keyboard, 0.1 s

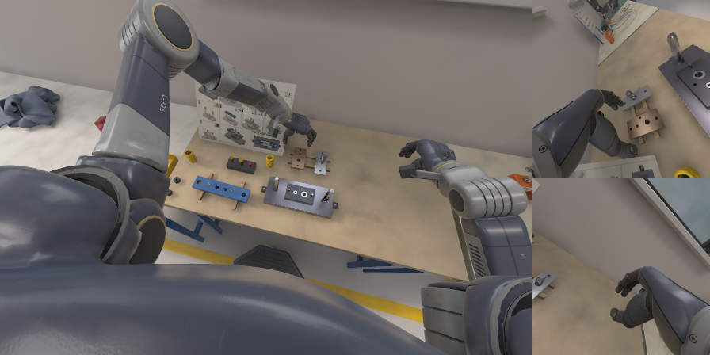R 407 440 285, 10 94 32, 28 -34 90, 30, tips 15 24 125, 24 69 125, 7 70 125, -10 40 66, -22 39 59. L 124 559 456, 7 99 8, -99 6 8, 79, tips 15 0 124, 24 -94 125, 6 -94 125, -10 -40 66, -21 -39 59. Base. Head 14 62. Camera 693, 0 88 47, 100 0 0

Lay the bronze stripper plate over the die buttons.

R> d1 L> d8 f14 k1 e2 j1 x1
